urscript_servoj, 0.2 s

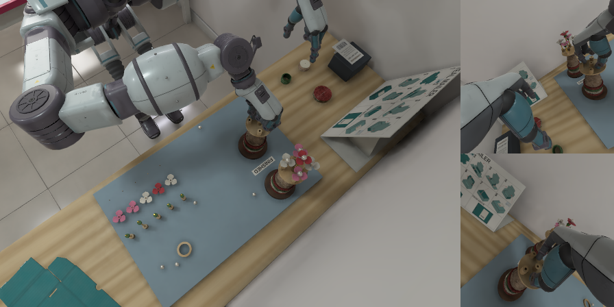R joints 143 20 -89 96 71 -81 69, 784 119 221, 1 -1 -100, 99 16 0, 19, tips 22 31 152, 22 88 154, 9 54 84. L joints 151 72 -86 115 84 -85 43, 679 361 293, 0 0 -100, -100 0 0, 68, tips 22 2 154, 21 -118 155, 9 -54 92. Torso joints 278. Base. Camera 1005 -210 949, -25 24 -94, 62 79 4
servoj([2.4934, 0.3444, -1.5591, 1.6817, 1.2459, -1.4152, 1.2114]) # right
rq_move(214) # right
set_thumb([0.022, 0.031, 0.152]) # right
set_index([0.022, 0.088, 0.154]) # right
set_middle([0.009, 0.054, 0.084]) # right
servoj([2.6353, 1.2613, -1.4978, 2.0105, 1.4596, -1.4825, 0.7536]) # left
rq_move(109) # left
set_thumb([0.022, 0.002, 0.154]) # left
set_index([0.021, -0.118, 0.155]) # left
set_middle([0.009, -0.054, 0.092]) # left
set_torso([0.278])
set_base([0.000, 0.000, 0.0000])

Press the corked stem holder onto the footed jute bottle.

servoj([2.5271, 0.3418, -1.5470, 1.6644, 1.2809, -1.4304, 1.1900]) # right
rq_move(179) # right
set_thumb([0.022, 0.018, 0.153]) # right
set_index([0.021, 0.097, 0.154]) # right
set_middle([0.009, 0.054, 0.091]) # right
servoj([2.6381, 1.2615, -1.4961, 2.0117, 1.4610, -1.4851, 0.7542]) # left
set_middle([0.009, -0.054, 0.093]) # left
set_base([0.000, 0.000, -0.0005])
